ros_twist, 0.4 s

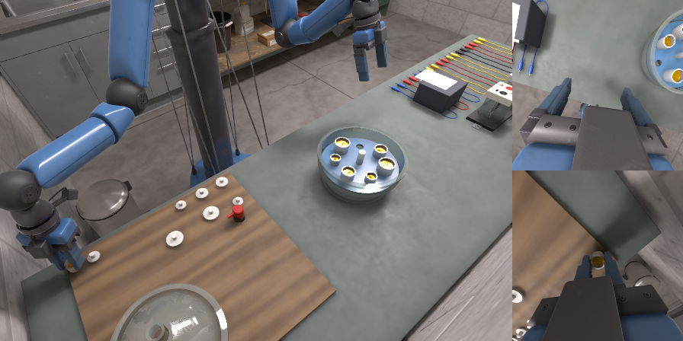R 322 -717 41, 12 -12 -99, -70 -72 0, 26. L 508 209 184, 39 0 -92, 0 -100 0, 94. Base. Camera 850 -601 663, -49 44 -75, 71 70 -5

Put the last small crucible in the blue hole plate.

right_twist: {linear: {x: 0.002, y: 0.001, z: 0.014}, angular: {x: 0.00, y: 0.00, z: 0.00}}
right_gripper: {position: 0.021}
left_twist: {linear: {x: 0.000, y: 0.000, z: 0.000}, angular: {x: 0.00, y: 0.00, z: 0.00}}
left_gripper: {position: 0.094}
cmd_vel: {linear: {x: 0.000, y: 0.000}, angular: {z: 0.000}}
